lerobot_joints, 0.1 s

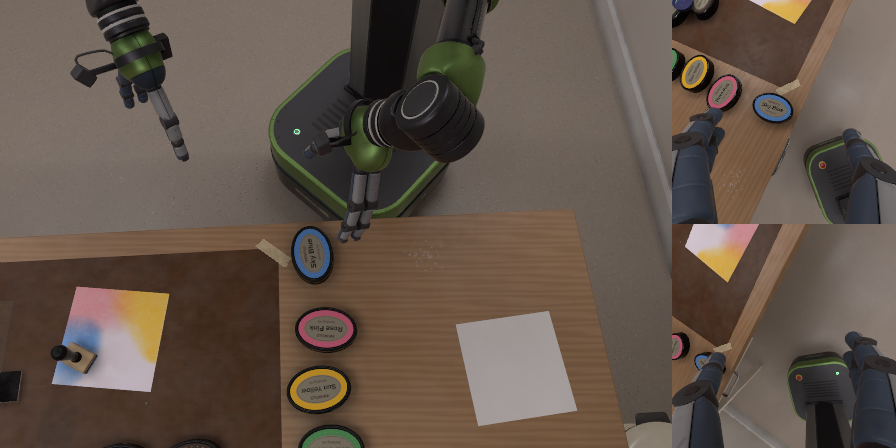R joints -17 4 90 45 -64 103, 537 1 161, 24 16 -96, -15 -97 -20, 126, tips 0 -75 146, 12 74 147, -12 74 147. L joints 26 -10 103 43 -105 35, 442 268 152, 47 -13 -87, -41 -91 -8, 126, tips 0 75 145, 12 -74 146, -12 -74 146. Torso joints 762. Camera 678 488 860, -27 -24 -93, -67 75 0
{"right_j1.pos": -16.6, "right_j2.pos": 4.1, "right_j3.pos": 90.2, "right_j4.pos": 45.0, "right_j5.pos": -64.3, "right_j6.pos": 102.9, "right_grip.pos": 100, "right_thumb_x.pos": 0.0, "right_thumb_y.pos": -74.8, "right_thumb_z.pos": 145.6, "right_index_x.pos": 11.5, "right_index_y.pos": 73.6, "right_index_z.pos": 146.7, "right_middle_x.pos": -11.5, "right_middle_y.pos": 73.6, "right_middle_z.pos": 146.7, "left_j1.pos": 26.4, "left_j2.pos": -9.8, "left_j3.pos": 103.5, "left_j4.pos": 43.1, "left_j5.pos": -105.2, "left_j6.pos": 34.9, "left_grip.pos": 100, "left_thumb_x.pos": 0.0, "left_thumb_y.pos": 74.9, "left_thumb_z.pos": 145.1, "left_index_x.pos": 11.5, "left_index_y.pos": -73.8, "left_index_z.pos": 146.3, "left_middle_x.pos": -11.5, "left_middle_y.pos": -73.5, "left_middle_z.pos": 146.3, "t1.pos": 762.4}

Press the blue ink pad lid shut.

{"done": true}
